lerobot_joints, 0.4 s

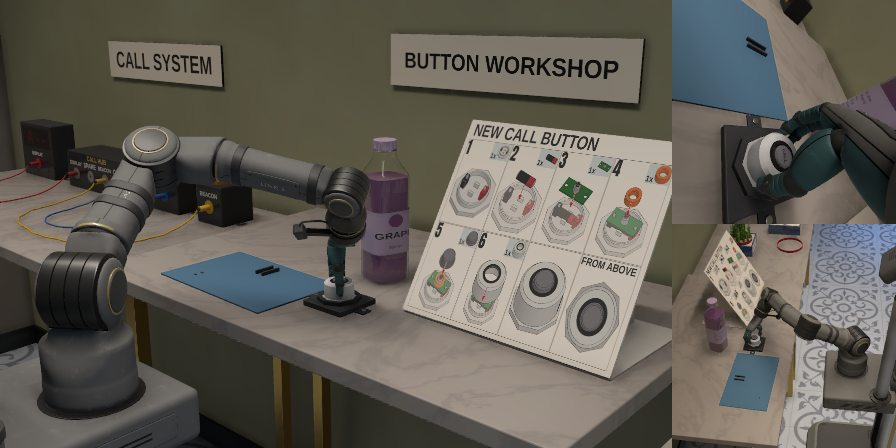R joints 145 -56 98 100 93 88 -109, 507 -68 39, 1 0 -100, 70 71 0, 45, tips 12 9 104, 21 66 105, 5 67 105. Torso joints 518. Base. Camera -470 -984 513, 70 66 -26, 68 -73 -1
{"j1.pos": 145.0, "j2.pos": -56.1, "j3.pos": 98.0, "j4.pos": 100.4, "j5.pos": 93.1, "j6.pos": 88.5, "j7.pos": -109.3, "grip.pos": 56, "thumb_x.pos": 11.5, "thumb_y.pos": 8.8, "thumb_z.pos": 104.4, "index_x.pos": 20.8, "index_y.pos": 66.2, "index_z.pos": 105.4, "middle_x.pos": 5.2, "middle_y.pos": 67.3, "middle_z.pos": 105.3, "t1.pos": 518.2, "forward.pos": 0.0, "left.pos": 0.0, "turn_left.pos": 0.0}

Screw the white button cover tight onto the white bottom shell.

{"j1.pos": 121.7, "j2.pos": -61.1, "j3.pos": 85.9, "j4.pos": 117.3, "j5.pos": 95.3, "j6.pos": 60.0, "j7.pos": -63.6, "grip.pos": 38, "thumb_x.pos": 15.5, "thumb_y.pos": 33.8, "thumb_z.pos": 100.4, "index_x.pos": 19.1, "index_y.pos": 53.0, "index_z.pos": 103.4, "middle_x.pos": 5.0, "middle_y.pos": 53.7, "middle_z.pos": 102.2, "t1.pos": 518.0, "forward.pos": 0.2, "left.pos": -0.2, "turn_left.pos": 0.0}
